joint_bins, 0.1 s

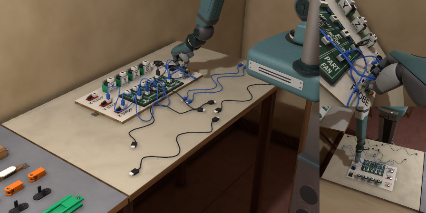R joints 4 65 96 -23 -21, 656 -44 51, 9 -22 -97, 98 21 4, 0, tips 17 36 124, 16 58 126, 7 45 63. Torso joints 836. Base. Camera -654 1175 867, 67 -56 -49, -64 -76 -1

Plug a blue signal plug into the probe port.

128 129 127 129 132 0 128 128 128 128 128 128 128 128 128 128 128 128 128
